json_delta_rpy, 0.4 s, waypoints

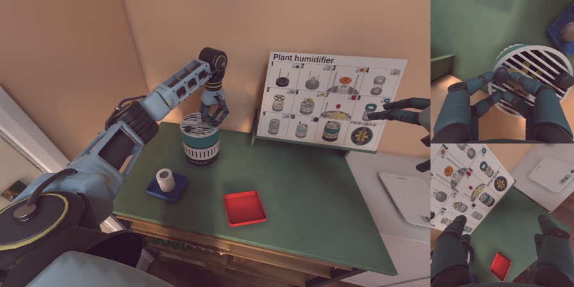R 555 -149 1185, 63 11 -77, -36 -84 -42, 112, tips 19 -66 131, 19 66 131, -19 66 131, -19 -66 131. L 590 345 1016, 0 0 -100, -80 60 0, 24, tips 18 20 131, 19 -21 131, -19 -8 127, -19 9 128. Base. Head 32 44. Camera 124 44 1416, 61 38 -69, 53 -85 0

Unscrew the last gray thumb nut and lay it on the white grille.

{"right": {"position": {"x": 0.4, "y": 0.4, "z": -0.1}, "thumb": {"thumb_x": 0.0, "thumb_y": 0.2, "thumb_z": 0.1}, "index": {"index_x": 0.0, "index_y": -0.2, "index_z": 0.1}, "middle": {"middle_x": 0.0, "middle_y": -0.2, "middle_z": 0.1}, "ring": {"ring_x": 0.0, "ring_y": 0.3, "ring_z": 0.1}}, "left": {"position": {"x": 8.0, "y": -11.3, "z": -0.3}, "rotation": {"roll": -0.1, "pitch": 0.1, "yaw": -40.7}, "grip": 0.28, "thumb": {"thumb_x": 0.0, "thumb_y": 3.9, "thumb_z": 0.1}, "index": {"index_x": 0.0, "index_y": -3.5, "index_z": 0.0}, "middle": {"middle_x": 0.0, "middle_y": -14.3, "middle_z": 3.2}, "ring": {"ring_x": 0.0, "ring_y": 14.5, "ring_z": 3.6}}, "head": {"pan": -0.1, "tilt": 0.0}}
